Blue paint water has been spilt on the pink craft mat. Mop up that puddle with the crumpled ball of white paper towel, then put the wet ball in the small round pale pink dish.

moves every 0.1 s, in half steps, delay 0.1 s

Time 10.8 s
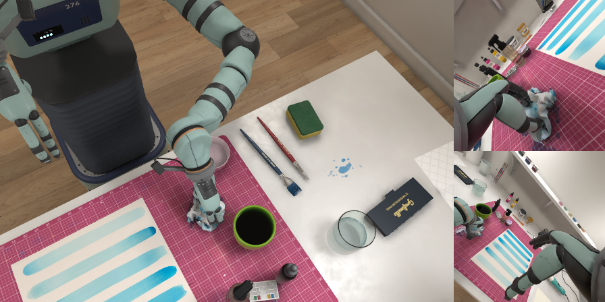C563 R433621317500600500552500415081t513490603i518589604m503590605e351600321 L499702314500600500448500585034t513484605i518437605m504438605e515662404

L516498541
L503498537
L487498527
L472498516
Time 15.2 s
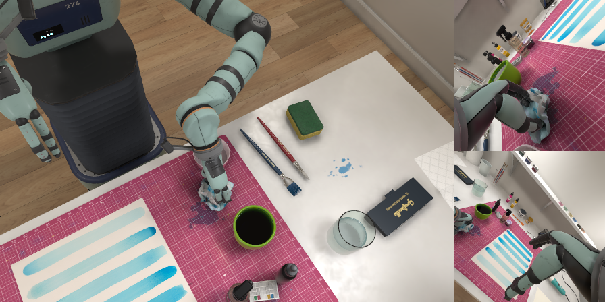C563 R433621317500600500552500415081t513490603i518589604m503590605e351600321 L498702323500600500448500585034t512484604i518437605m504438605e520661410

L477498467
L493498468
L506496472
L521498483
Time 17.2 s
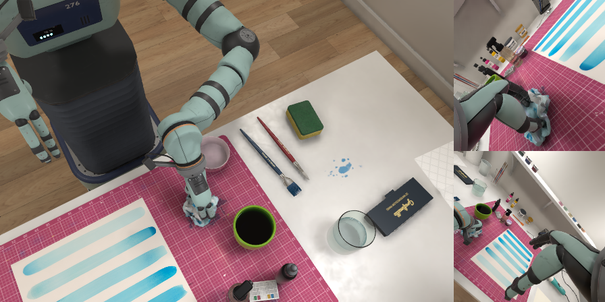C563 R433621317500600500552500415081t513490603i518589604m503590605e351600321 L492702313500600500448500585034t513484604i518438605m504438605e513662402

L530496498
L532496511
L529498522e519494520
L519498529
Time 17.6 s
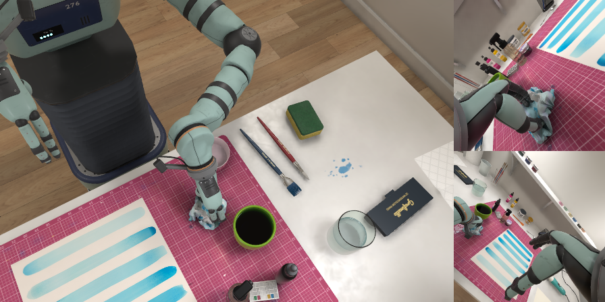C563 R433621317500600500552500415081t513490603i518589604m503590605e351600321 L499702314500600500448500585034t513484604i518437605m504438605e516661404

L506496530
L490496530t499500500
L476498523
L465498511
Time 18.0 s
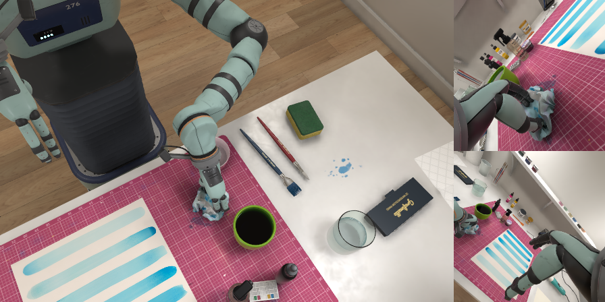C563 R433621317500600500552500415081t513490603i518589604m503590605e351600321 L498702320500600500448500585034t513484604i518437605m504438605e518661408

L460496500
L458496487
L462498477
L473498469
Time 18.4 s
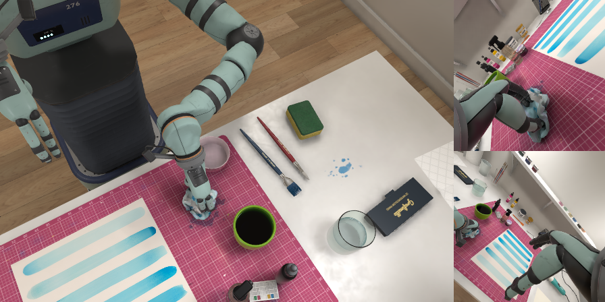C563 R433621317500600500552500415081t513490603i518589604m503590605e352600321 L490702317500600500448500585034t512484604i518437605m504438605e515662403

L486496467
L501498470t501500500
L515498477
L526496489
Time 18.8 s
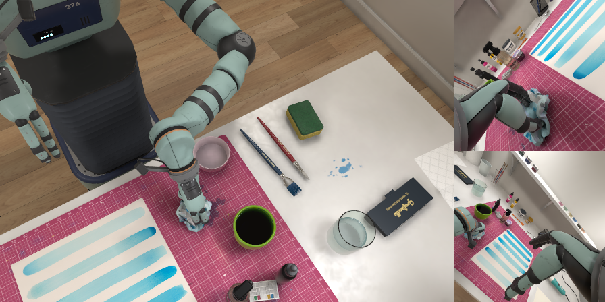C563 R433621317500600500552500415081t513490603i518589604m503590605e352600321 L489702311500600500448500585034t512484604i518438605m504438605e511662398

L531496500
L531496513
L526498525
L515498530
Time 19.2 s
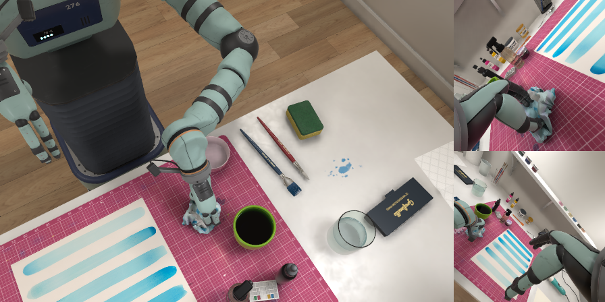C563 R433621317500600500552500415081t513490603i518589604m503590605e351600321 L496702312500600500448500585034t513484604i518437605m504438605e514662402

L503496532
L487498527t499500500
L477498521
L481496512
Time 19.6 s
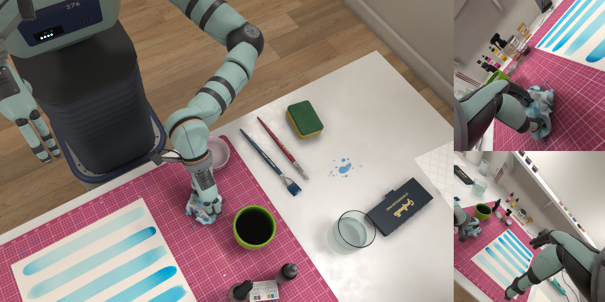C563 R433621317500600500552500415081t513490603i518589604m503590605e351600321 L494702318500600500448500585034t513484604i518437605m504438605e516662405

hold
hold
L499498503
L500498504
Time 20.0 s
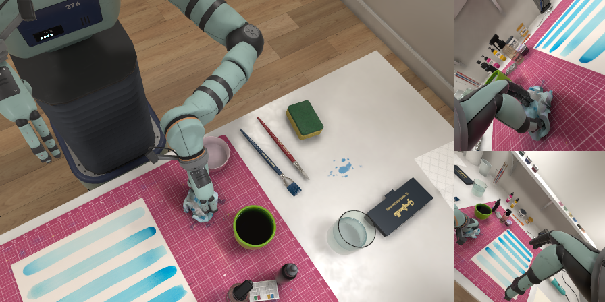C563 R433621317500600500552500415081t513490603i518589604m503590605e352600321 L493702318500600500448500585034t512484604i518437605m504438605e516662405

L506496517
L512496530
L521498530
L530498521
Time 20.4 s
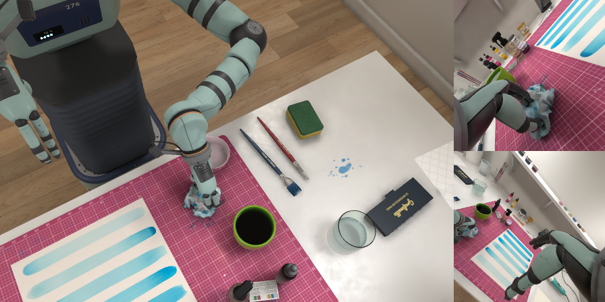C563 R433621317500600500552500415081t513490603i518589604m503590605e351600321 L496702323500600500448500585034t512484604i518437605m504438605e519662410

L532496506
L529498495
L517498480
L505496469
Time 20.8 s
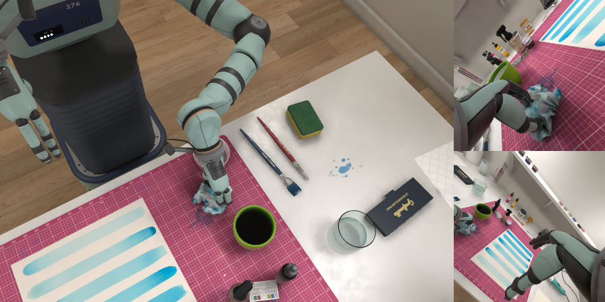C563 R433621317500600500552500415081t513490603i518589604m503590605e352600321 L502702322500600500448500585034t512484604i518437605m504438605e520662411

L488496463
L474498462
L463496467
L457496477e473498464
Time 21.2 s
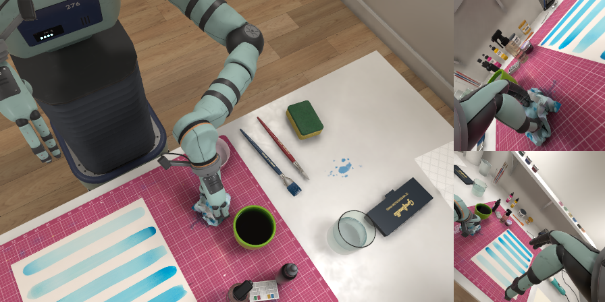C563 R433621317500600500552500415081t513490603i518589604m503590605e352600321 L499702314500600500448500585034t512484604i518437605m504438605e516662405

L457498490e481498476
L462498504
L473496518t501500500
L485496528
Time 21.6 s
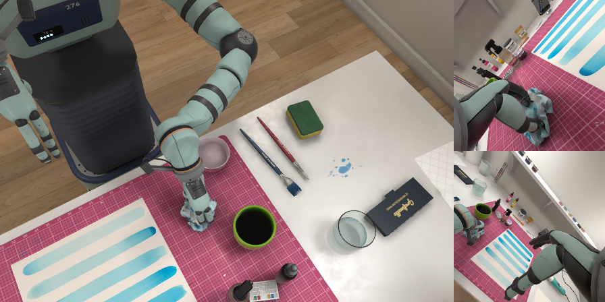C563 R433621317500600500552500415081t513490603i518589604m503590605e352600321 L490702313500600500448500585034t512484604i518437605m504438605e513662400

L503498532
L514498533
L525496528
L532498520
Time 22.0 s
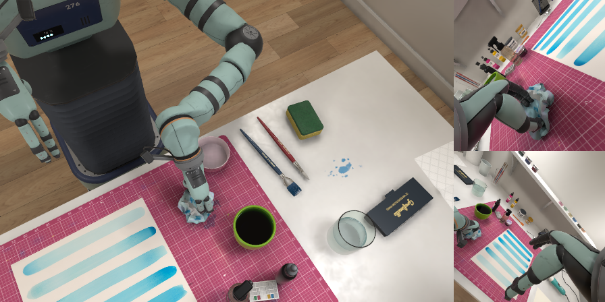C563 R433621317500600500552500415081t513490603i518589604m503590605e351600321 L492702319500600500448500585034t513484604i518437605m504438605e517662405

L533498504
L528496488
L515498477t499500500
L499498467
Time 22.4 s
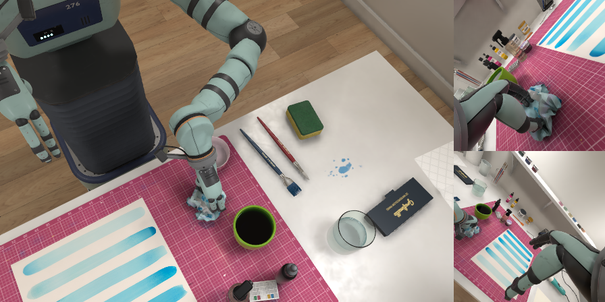C563 R433621317500600500552500415081t513490603i518589604m503590605e352600321 L498702317500600500448500585034t513484604i518438605m504438605e517661406

L484496463
L472496462
L462496470
L456498479
